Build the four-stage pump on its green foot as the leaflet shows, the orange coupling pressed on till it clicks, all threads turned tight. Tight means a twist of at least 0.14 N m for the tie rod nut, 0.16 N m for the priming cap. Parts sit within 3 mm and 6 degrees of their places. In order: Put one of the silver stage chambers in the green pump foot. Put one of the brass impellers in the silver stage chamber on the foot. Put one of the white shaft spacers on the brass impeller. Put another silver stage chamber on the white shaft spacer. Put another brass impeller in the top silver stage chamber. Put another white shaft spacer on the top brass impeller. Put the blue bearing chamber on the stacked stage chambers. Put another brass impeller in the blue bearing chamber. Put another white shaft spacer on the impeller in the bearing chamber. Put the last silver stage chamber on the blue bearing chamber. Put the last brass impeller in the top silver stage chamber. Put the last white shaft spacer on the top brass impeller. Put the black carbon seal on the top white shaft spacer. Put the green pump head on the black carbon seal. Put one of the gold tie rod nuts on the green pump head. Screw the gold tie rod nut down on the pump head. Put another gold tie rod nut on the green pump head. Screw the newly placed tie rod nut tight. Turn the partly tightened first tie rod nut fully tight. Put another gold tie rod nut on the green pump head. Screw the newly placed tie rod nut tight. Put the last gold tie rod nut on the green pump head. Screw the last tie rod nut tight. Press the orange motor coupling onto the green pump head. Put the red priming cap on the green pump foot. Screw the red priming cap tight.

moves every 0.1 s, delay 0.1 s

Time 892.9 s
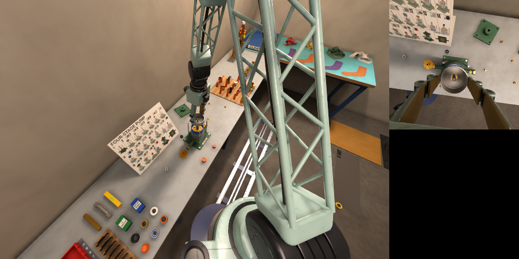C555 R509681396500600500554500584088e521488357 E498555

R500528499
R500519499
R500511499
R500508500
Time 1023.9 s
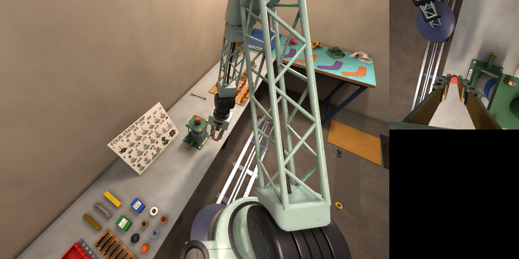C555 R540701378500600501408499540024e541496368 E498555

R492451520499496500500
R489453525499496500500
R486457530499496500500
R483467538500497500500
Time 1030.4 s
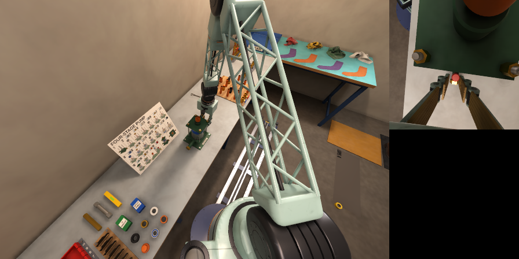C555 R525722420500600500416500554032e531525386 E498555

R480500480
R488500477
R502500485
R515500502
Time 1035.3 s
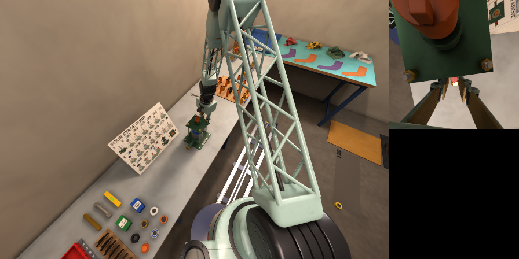C555 R523717417500600500429500571032e530519382 E498555

R500482500500483500500
R500477500500489500500
R500471500499496500538
R501461500499499500500
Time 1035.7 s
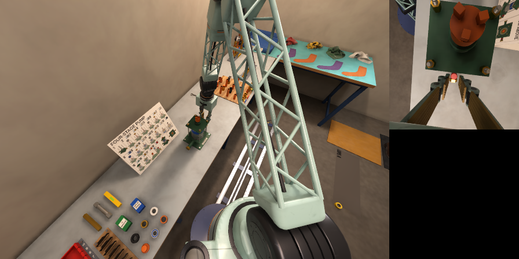C555 R523706417500600501416500554031e531510377 E498555

R501452501
R502447503
R503446506
R506448510
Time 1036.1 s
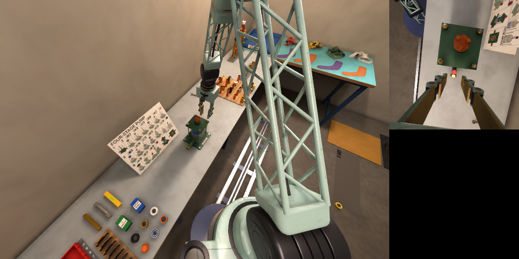C555 R524687418500600501416499554063e534494365 E498555

R508449513
R511454516
R512461518
R510474515
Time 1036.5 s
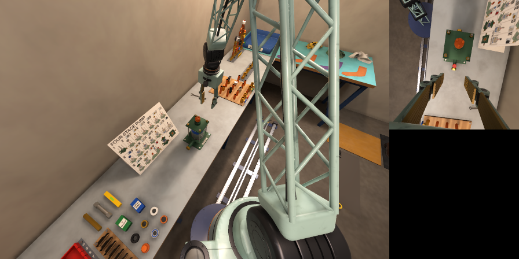C555 R528663425500600501416499554070e539483356 E498555

R506484511
R503494506
hold
hold
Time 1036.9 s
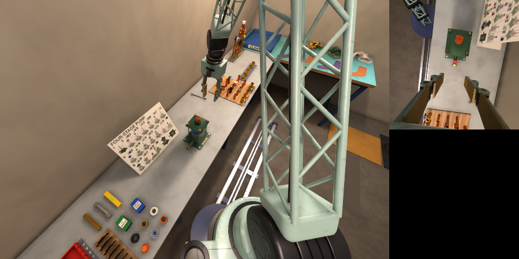C555 R530659428500600500416500554069e540482355 E498555

hold
hold
R500500500
hold
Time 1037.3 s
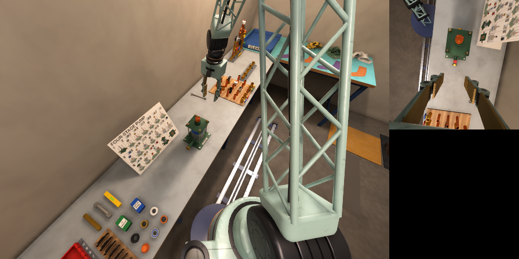C555 R530659427500600500416500554070e540482355 E498555

hold
hold
hold
hold
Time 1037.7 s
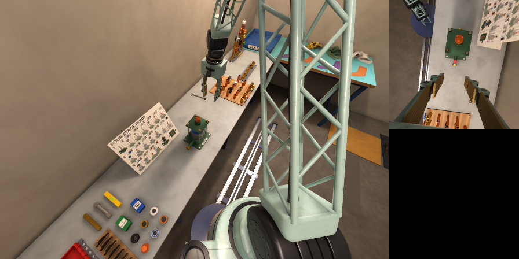C555 R530659427500600500416500554070e540482355 E498555

hold
hold
hold
hold
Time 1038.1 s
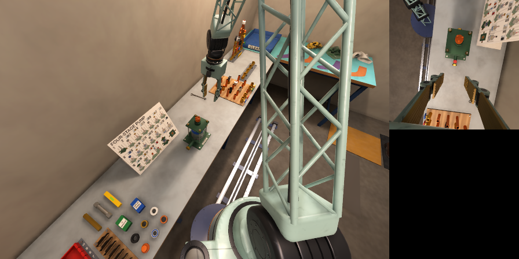C555 R530659427500600500416500554070e540482355 E498555

done
